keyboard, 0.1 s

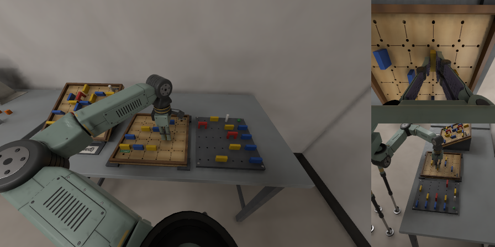R -90 444 412, 1 100 0, -5 0 -100, 11. Base. Camera 495, 0 67 74, 100 0 0

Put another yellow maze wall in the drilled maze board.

> f2 x11
